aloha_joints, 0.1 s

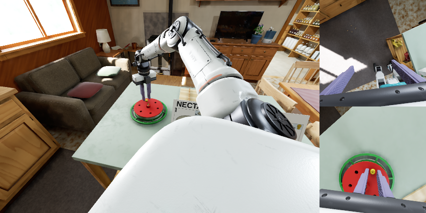R joints -62 130 10 54 -35 63 5, 484 -594 68, 0 1 -100, -49 -87 0, 27. L joints 145 23 -124 73 -42 100 -141, 464 177 409, 0 0 -100, 0 -100 0, 128. Torso joints 397. Base. Head -62 40. Camera 110 -75 526, 36 -68 -64, -88 -47 0
[2.530, 0.410, -2.163, 1.281, -0.732, 1.737, -2.467, 1.00, -1.075, 2.277, 0.179, 0.936, -0.611, 1.094, 0.090, 0.21, 0.397, 0.000, 0.000, 0.000, -1.082, 0.697]

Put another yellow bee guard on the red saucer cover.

[2.530, 0.410, -2.163, 1.282, -0.731, 1.737, -2.467, 1.00, -0.959, 2.254, 0.123, 1.011, -0.648, 1.108, 0.116, 0.25, 0.397, 0.000, 0.000, 0.000, -1.081, 0.697]
